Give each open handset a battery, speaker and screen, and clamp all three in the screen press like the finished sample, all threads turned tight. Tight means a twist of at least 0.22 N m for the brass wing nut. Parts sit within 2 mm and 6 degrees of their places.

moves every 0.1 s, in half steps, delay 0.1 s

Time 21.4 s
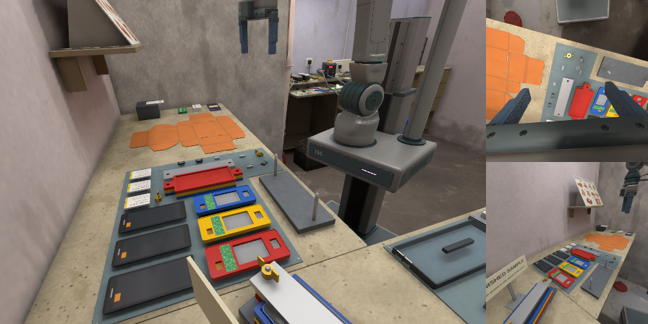C528 R508512437500600500562500421110e592457461

hold
B502500505
B508500517
B515500534
B523501551
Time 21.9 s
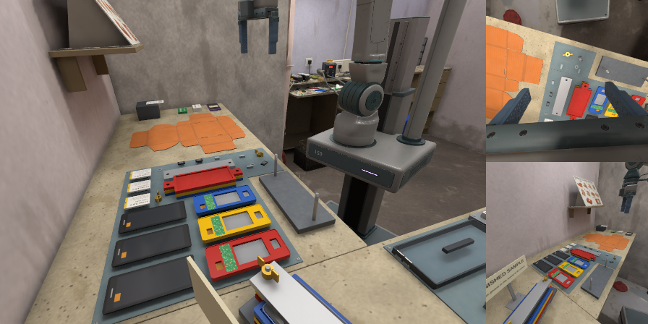C528 R507512434500600500564500423110e592457460

R500500497 B529502564
R500500497 B533502573
B534502575
R502500499 B534502574
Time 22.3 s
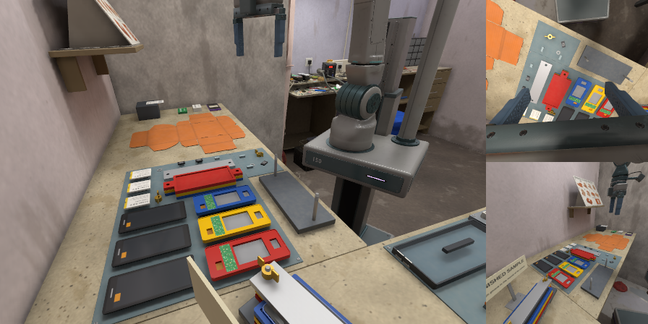C528 R507512407500600500576500435110e586457450

B531502570
B527502560
B520501546
R500500503 B513501528
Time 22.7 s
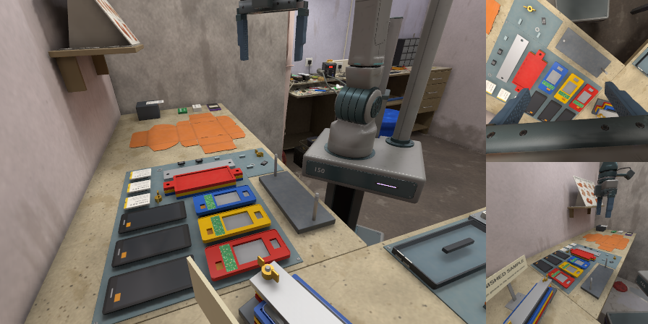C528 R512512381500600500587500451110e582457437

hold
R498498504
hold
hold
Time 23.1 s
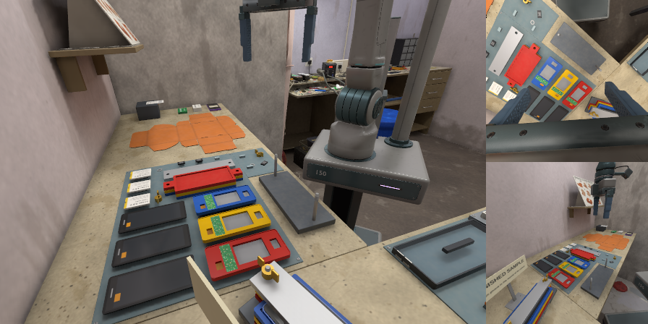C528 R513512376500600500589500454110e581457433

hold
hold
R499492496500502500468
R496486488500506500500
R487498462500516500500
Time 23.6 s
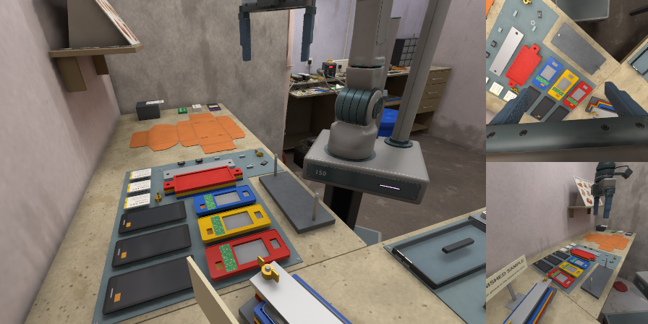C528 R513511376500600500588500453096e581457433

R477522438500528500500
R468552412500538500500
R466572403500544500500
R468588402500546500500
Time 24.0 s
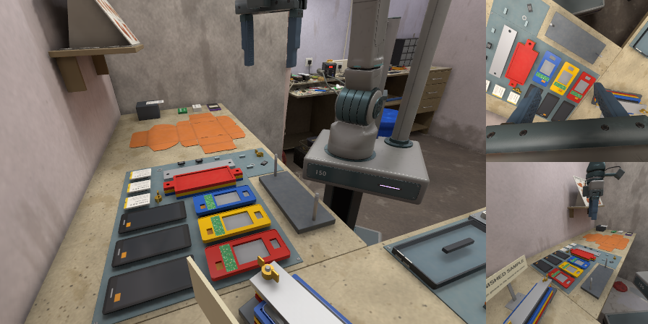C528 R509515365500600500579500439078e573458425

R469596406498544501500
R470604415498538501500
R472610421498534501500
R475616429498532501500
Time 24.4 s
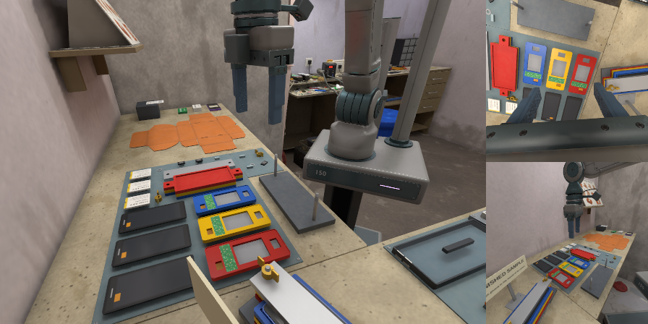C528 R503534347500600500557500418078e562463410

R477622438498528501500
R481626450498524501500
R485628459500520500500
R490620470500514500500
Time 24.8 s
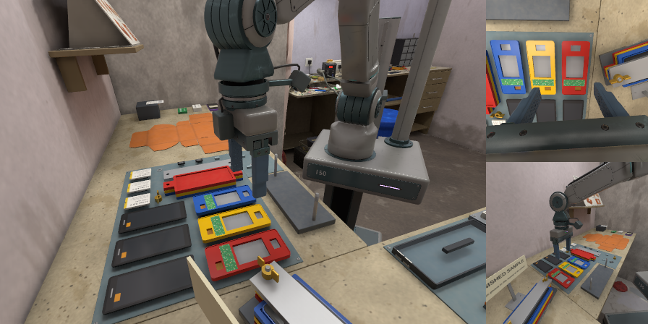C528 R498558334500600500540500408078e553472397

R493606480498508501500
R496584491498504501500
R499562496
R500540497
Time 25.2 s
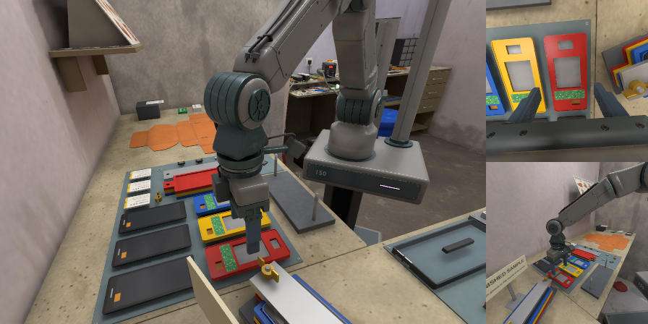C528 R496580329500600500533500405078e548480388

R502522499
R500510500
hold
hold
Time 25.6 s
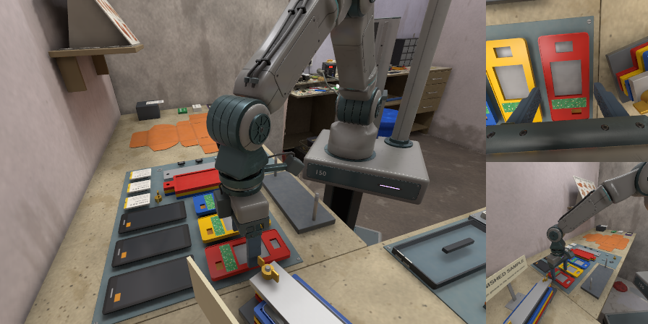C528 R497586329500600500533500405078e546482386

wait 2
R503512500500502500500
R506522501
R506524501
R503514500
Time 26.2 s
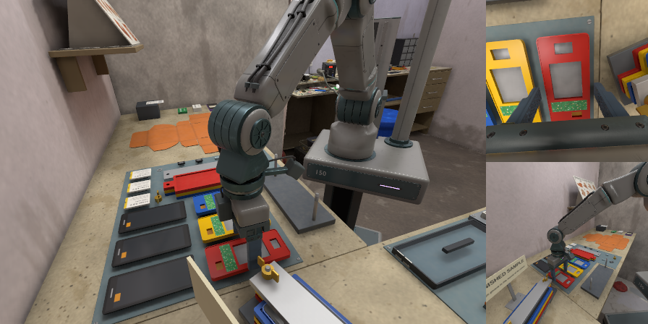C528 R497588329500600500532500405078e546483385

hold
R500502500
hold
hold
R500500500500500500486
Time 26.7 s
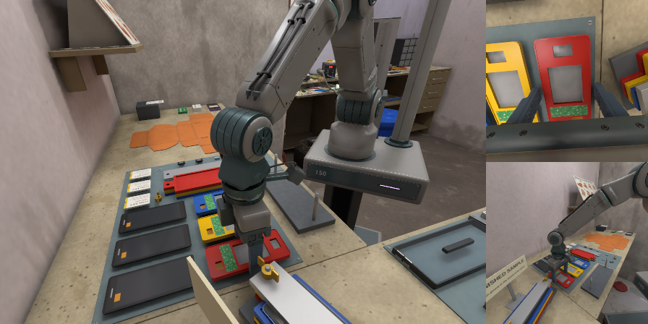C528 R497590329500600500532500405078e546483385

hold
hold
hold
R500500500500500500493
R500500500500500500504
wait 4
R500490503
R497478510
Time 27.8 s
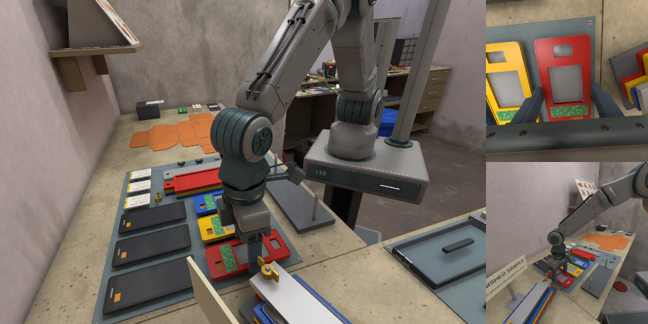C528 R497590329500600500532500405070e546483385

R484464532
R469458560
R454462593
R446468616
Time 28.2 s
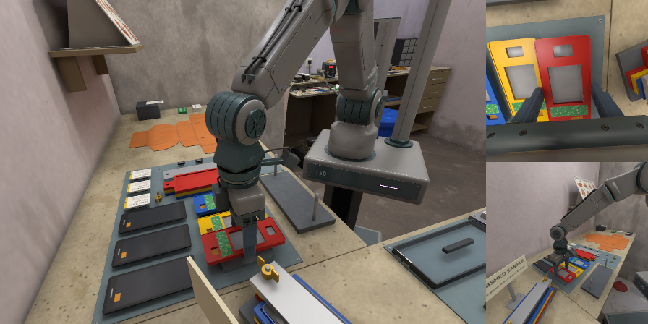C528 R494584335500600499532500405070e546480389

R440476628
R437484631
R437492631
R439498627
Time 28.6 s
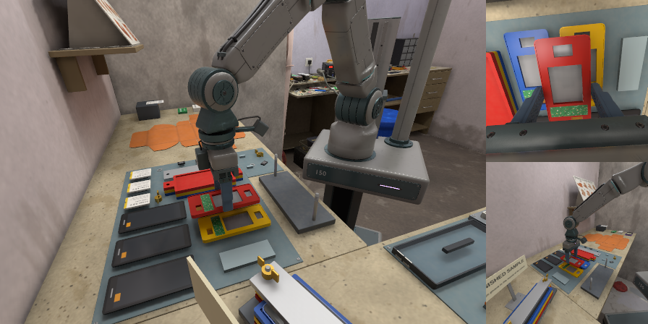C528 R483579359500600499532499405070e544474402

R444502616
R450508601
R462512580
R473516557
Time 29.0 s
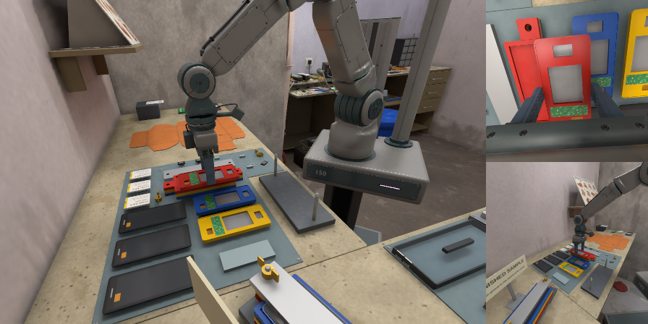C528 R471579383500600499532499405070e540473411

R485514533
R492514516
R498508504
hold
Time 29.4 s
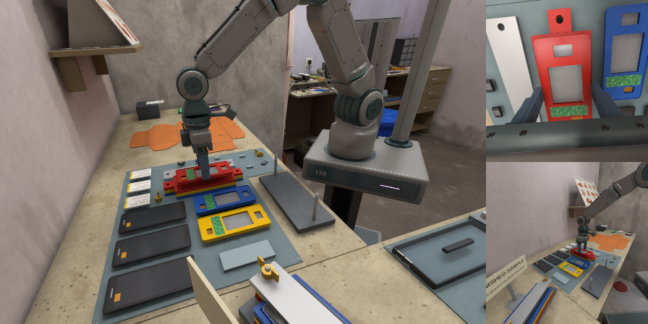C528 R468582391500600500532500405070e537474414

hold
hold
R499504498
R497510500
R497514500
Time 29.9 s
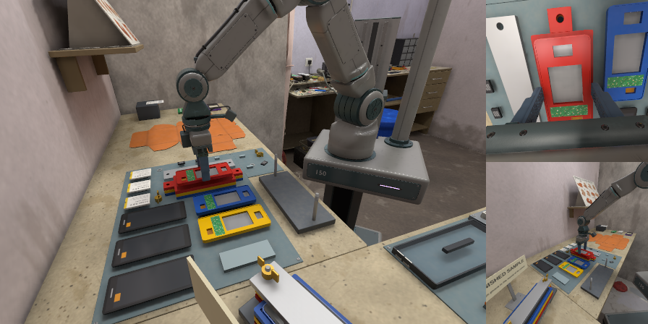C528 R467583391500600500532500405070e536474414

R497512500
R500508500
R500506500
hold
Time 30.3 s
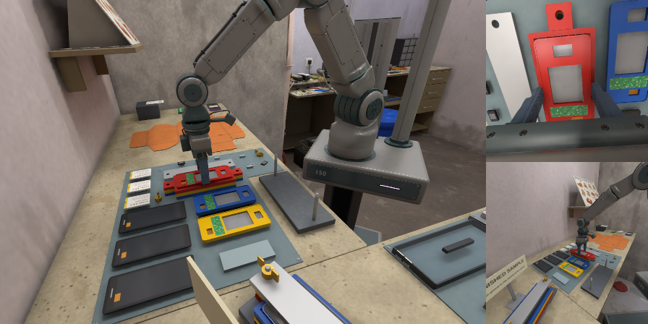C528 R467586391500600500532500405070e535475413

R500502500
hold
hold
R500500500500500500510
R500500500500500500508
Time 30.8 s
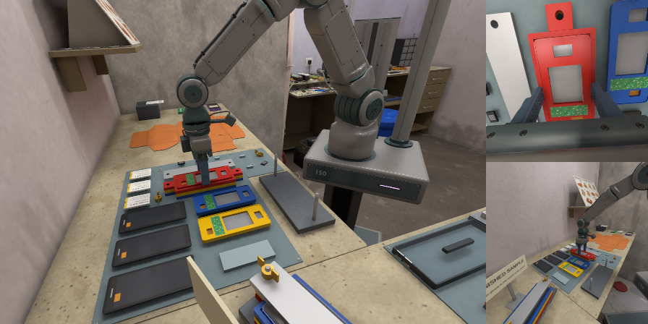C528 R467586391500600500532500405074e535475413

hold
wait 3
R499490498
R493482498
R473474487
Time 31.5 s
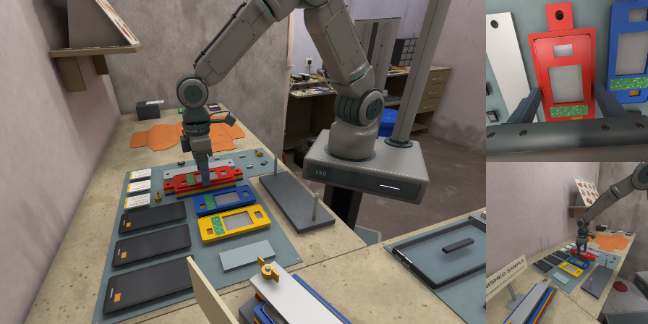C528 R467586391500600500532500405078e535475413

R449474475
R422480458
R406488450
R395498445
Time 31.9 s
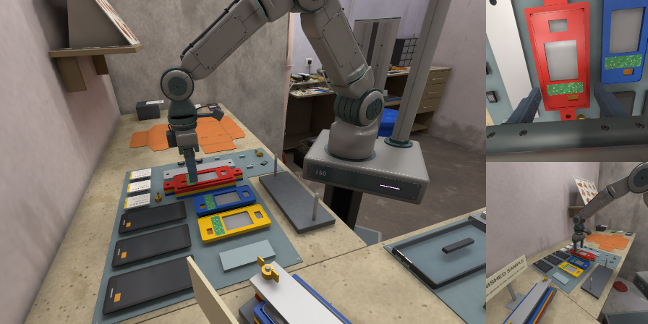C528 R458581387500600500532500405078e531479411

R397504447
R406512453
R418518459
R438522469
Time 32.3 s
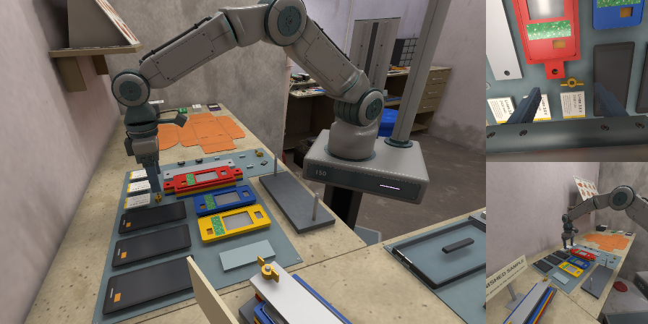C528 R438581376500600500532500405078e516496405

R456524478
R476518488
R488514494
R496506498
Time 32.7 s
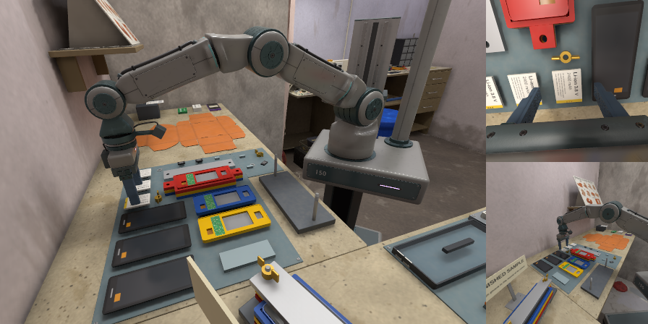C528 R428586371500600500532500405078e508509402

R500502500500500500500
hold
R500500500
hold
R500500500500500500476
hold
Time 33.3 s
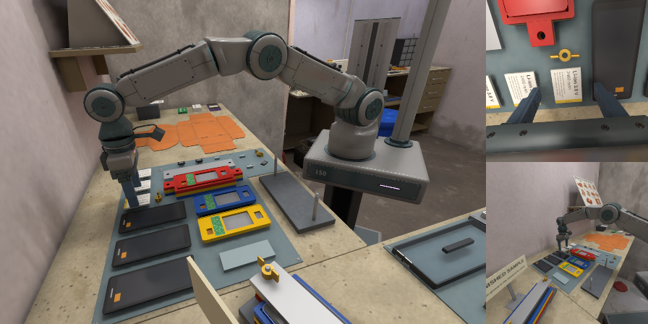C528 R427587371500600500532500405078e508510402

hold
hold
R500506500
R500518500
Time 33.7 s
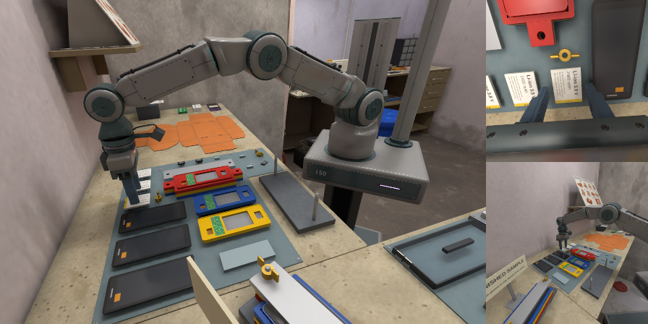C528 R427587371500600500532500405054e508510402

R500524500
R499518498
R499508498
hold
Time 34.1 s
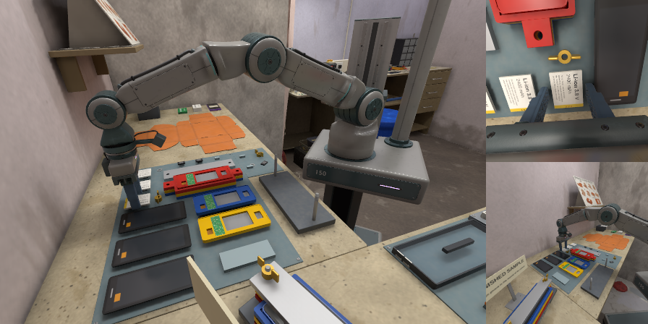C528 R427590371500600500532500405054e507512402

hold
hold
R501500502500500500486
hold
R500500500
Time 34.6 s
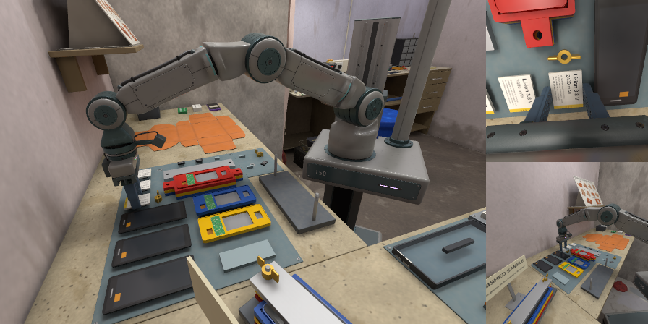C528 R427591371500600500532500405045e507512402

hold
R500500500500500500494
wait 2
R500490500
R507478502
R524460512
R548450524
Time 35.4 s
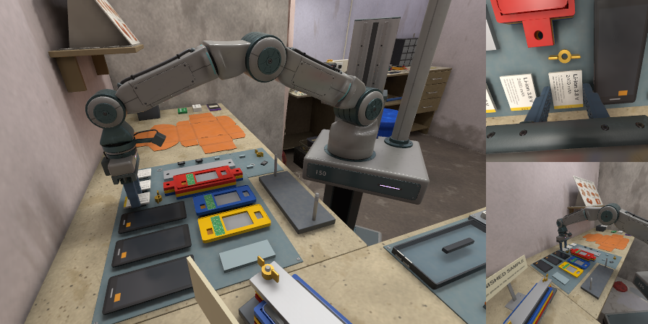C528 R428589371500600500532500405045e508511402

R576450539
R598456549
R613468556
R614480558
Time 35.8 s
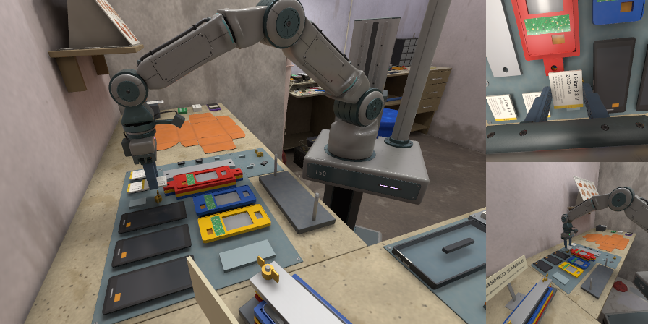C528 R441580378500600499532500405045e519491406

R606498553
R592508547
R569520534
R547524523
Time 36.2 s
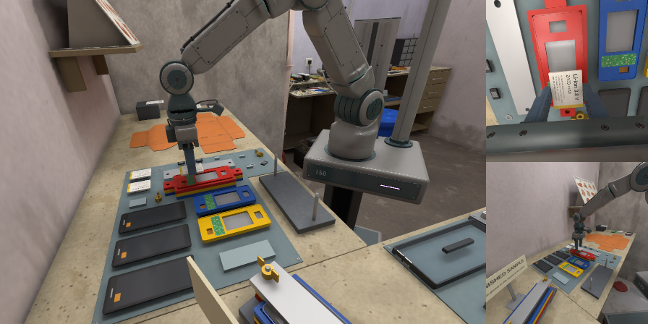C528 R462578389500600500532500405045e535475413

R524524512
R509518506
R503510500
hold
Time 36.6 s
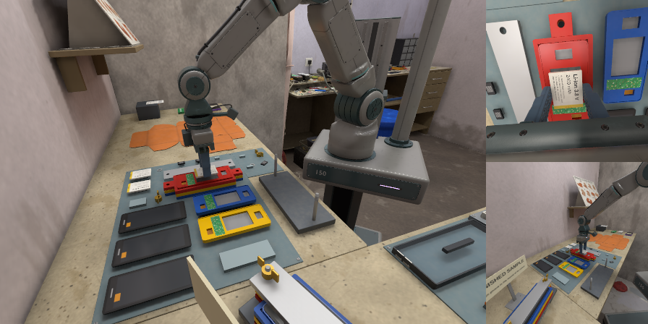C528 R469582392500600500532500405045e537473414

hold
hold
R500506500
R501512502
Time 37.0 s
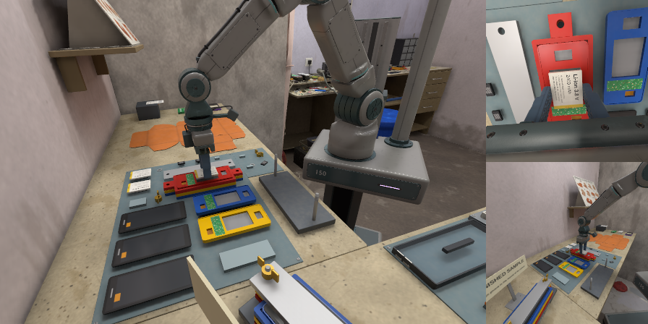C528 R469583392500600500532500405045e537473414

R501514502
R500510500
R500504500
hold
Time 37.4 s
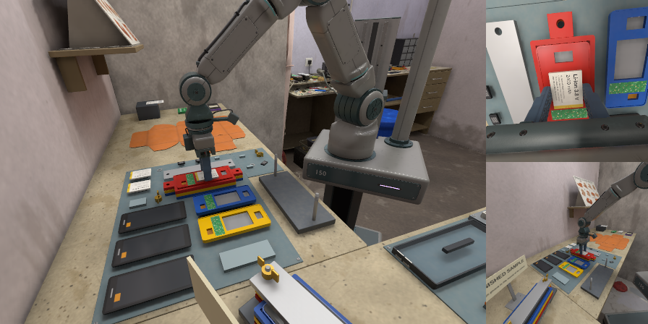C528 R469585392500600500532500405045e536474413

hold
hold
R500500500500500500510
R500500500500500500507
hold
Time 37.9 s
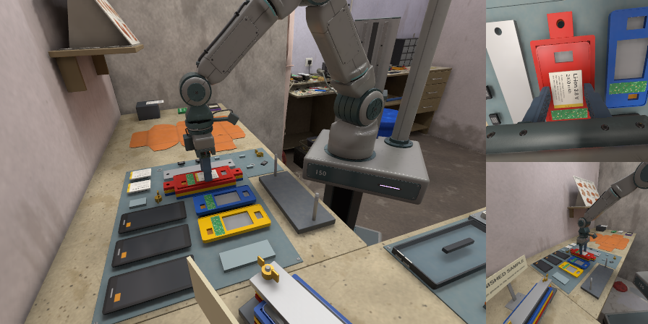C528 R469585392500600500532500405054e536474413

hold
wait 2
R500490503500496500484
R498482507500490500500
R493478520500472500500
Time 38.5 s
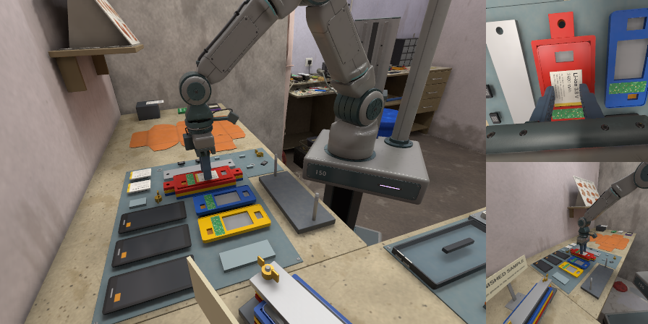C528 R469584392500600500533500406036e536474414

R486480535500452500500
R479484553500432500500
R477488564500418500500
R477496567500410500500
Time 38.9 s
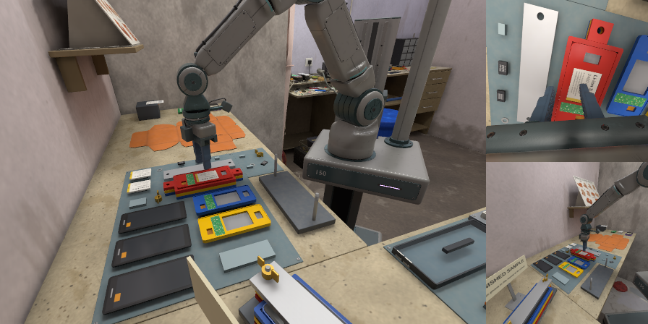C528 R466581400500600500565500424036e536473419

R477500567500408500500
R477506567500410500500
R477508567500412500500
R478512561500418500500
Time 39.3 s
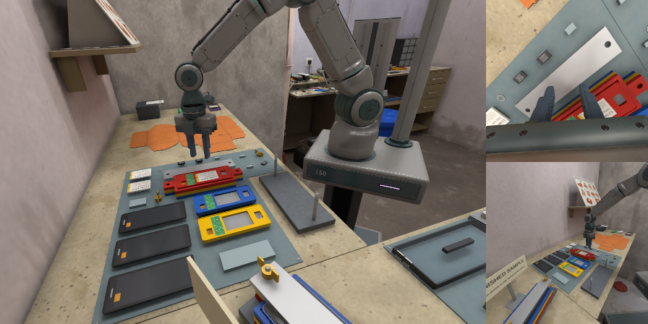C528 R461581414500600500597500477036e533473428

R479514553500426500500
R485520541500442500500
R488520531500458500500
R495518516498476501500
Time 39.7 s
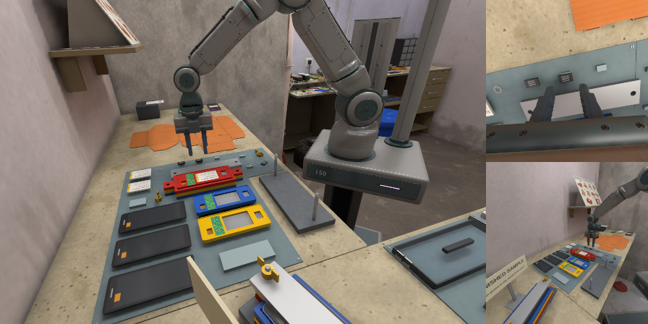C528 R458584424500600500597500524036e529475436

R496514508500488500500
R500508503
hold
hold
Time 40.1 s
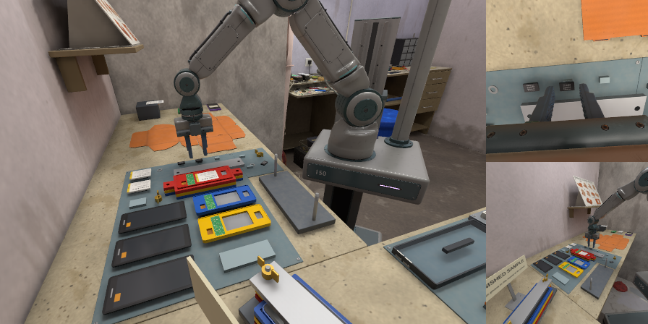C528 R457587425500600500595500532036e527477438

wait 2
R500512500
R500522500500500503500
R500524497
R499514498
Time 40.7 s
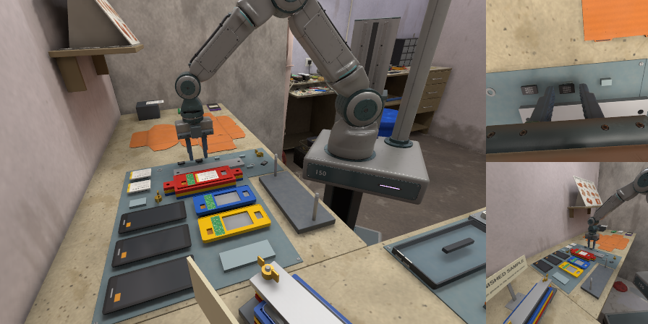C528 R457589425499600500595501532036e527477438

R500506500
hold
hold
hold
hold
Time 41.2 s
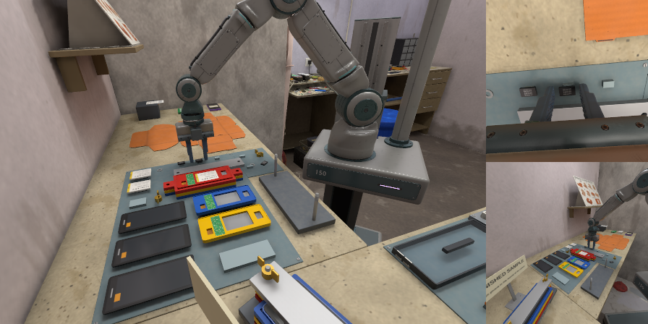C528 R457591425499600500595501532036e526478438

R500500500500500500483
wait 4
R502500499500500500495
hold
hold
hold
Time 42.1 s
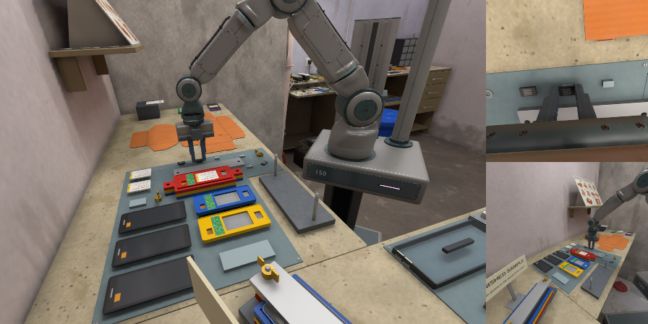C528 R457591425499600500595501532023e526478438

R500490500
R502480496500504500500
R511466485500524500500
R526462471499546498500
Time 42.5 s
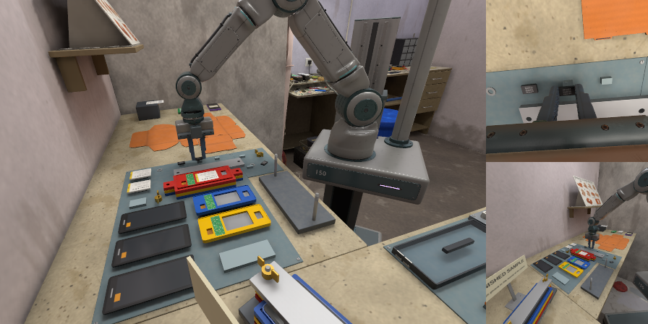C528 R457588425499600500596501529023e527477438

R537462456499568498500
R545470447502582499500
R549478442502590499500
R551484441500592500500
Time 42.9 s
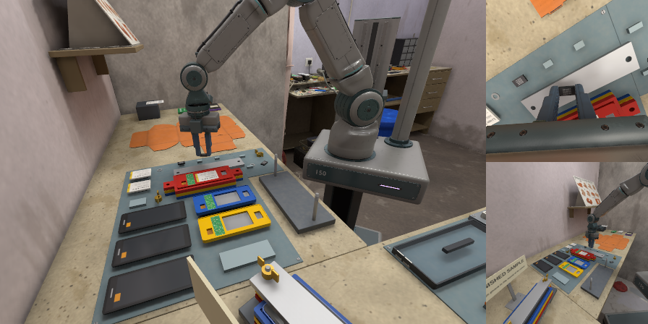C528 R465581415499600500598501481023e534472432

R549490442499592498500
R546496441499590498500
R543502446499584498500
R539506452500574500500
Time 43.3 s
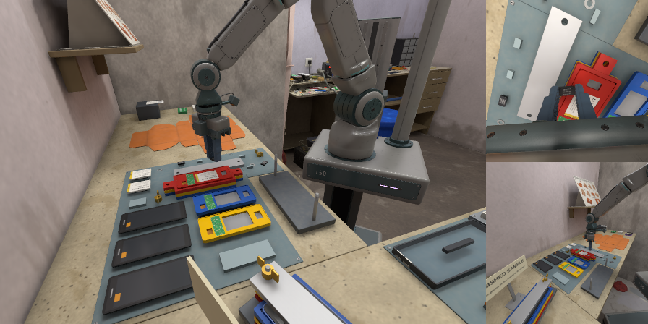C528 R475580404500600500568500427023e542468424

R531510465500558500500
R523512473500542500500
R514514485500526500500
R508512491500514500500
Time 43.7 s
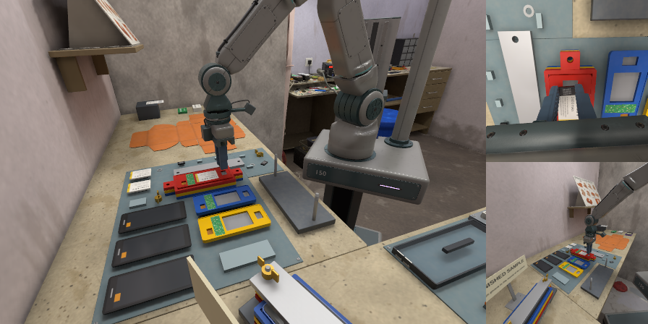C528 R480582397500600500536500407023e546468419

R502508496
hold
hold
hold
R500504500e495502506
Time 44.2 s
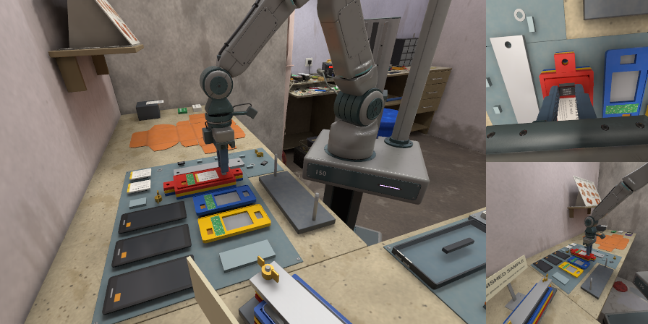C528 R481583396500600500532500405023e545468417

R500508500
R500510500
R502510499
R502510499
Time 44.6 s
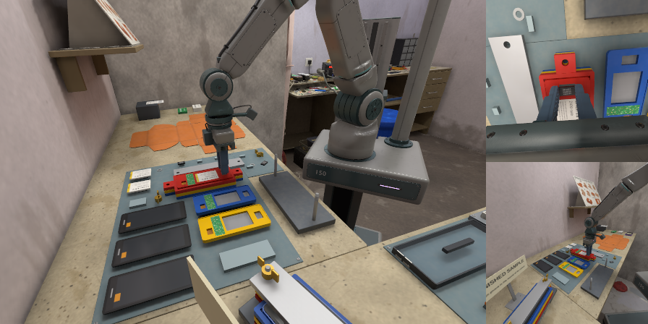C528 R481584396500600500533500405023e544468418

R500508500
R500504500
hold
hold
